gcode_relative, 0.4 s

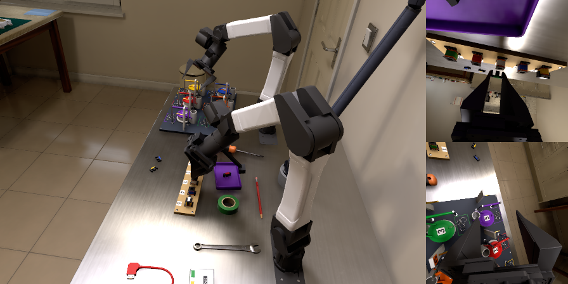R 370 -318 995, 55 46 -70, 82 -14 55, 75. L 318 51 869, 68 -5 -73, 7 100 0, 24. Camera 261 778 1511, 1 -81 -58, -100 -5 6

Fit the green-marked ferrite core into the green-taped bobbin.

T2 G91 G1 X1.2 Y-62.6 Z34.1 A-3.8 B-1.8 C-0.9 S21.0
